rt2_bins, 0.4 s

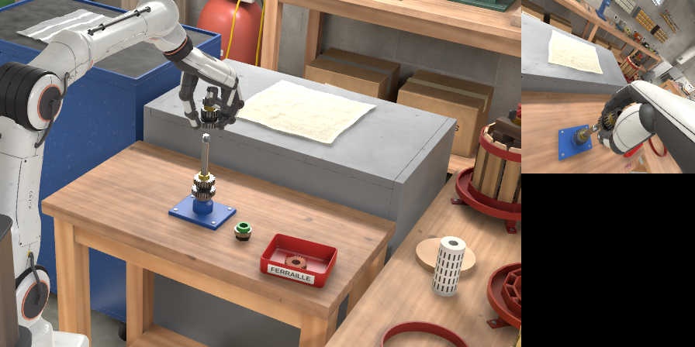R 611 -262 251, 0 0 -100, 49 -87 0, 33, tips 21 41 176, 34 95 178, 8 96 177, -14 60 80, -31 59 72. Camera -1147 -523 1088, 88 7 -48, 11 -99 7

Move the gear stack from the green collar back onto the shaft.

0 130 132 126 128 129 130 221 128 128 128 128 128 128 128 128 128 128 128 128 128 128 128
